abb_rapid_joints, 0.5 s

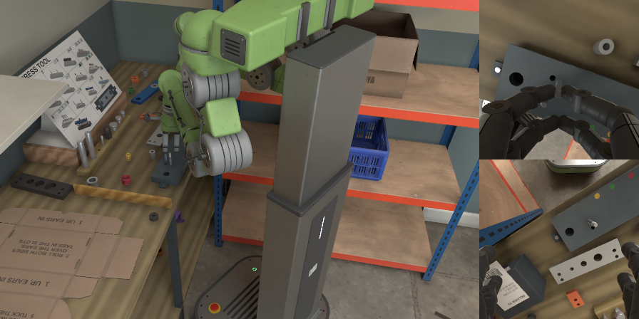R joints -10 -17 96 33 61 -149 -19, 494 -125 191, 0 0 -100, 0 100 0, 126, tips 18 -74 147, 18 74 147, -18 74 147, -18 -74 147. L joints -26 -34 71 74 119 141 -73, 399 71 87, 7 7 -100, 74 -67 0, 3, tips 18 8 146, 18 -11 146, -18 -5 145, -18 5 145. Torso joints 726. Base. Camera -544 849 985, 50 -61 -62, -76 -65 3
T_ROB_R: MoveAbsJ [-10.0,-16.6,96.5,33.3,60.9,-148.9,-19.1], vmax, fine, tool0;
T_ROB_R: g_MoveTo 126.1;
T_ROB_R: Set_thumb [18.4,-73.8,146.7];
T_ROB_R: Set_index [18.4,73.7,146.7];
T_ROB_R: Set_middle [-18.4,73.7,146.7];
T_ROB_R: Set_ring [-18.4,-73.7,146.7];
T_ROB_L: MoveAbsJ [-25.6,-33.9,71.1,74.1,119.5,141.2,-73.1], vmax, fine, tool0;
T_ROB_L: g_MoveTo 2.9;
T_ROB_L: Set_thumb [18.4,8.2,145.9];
T_ROB_L: Set_index [18.4,-10.7,146.2];
T_ROB_L: Set_middle [-18.4,-5.5,145.1];
T_ROB_L: Set_ring [-18.4,5.4,145.1];
Set_torso [725.7];
Set_base [0.0,0.0,0.0];

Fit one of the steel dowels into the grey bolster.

T_ROB_R: MoveAbsJ [-10.0,-16.6,96.4,33.3,60.9,-148.9,-19.1], vmax, fine, tool0;
T_ROB_L: MoveAbsJ [-24.9,-35.0,71.8,73.7,118.9,141.8,-74.4], vmax, fine, tool0;
T_ROB_L: g_MoveTo 0.0;
T_ROB_L: Set_thumb [18.4,-2.7,140.3];
T_ROB_L: Set_index [18.4,6.3,138.3];
T_ROB_L: Set_middle [-18.4,7.4,138.4];
T_ROB_L: Set_ring [-18.4,-8.3,138.0];
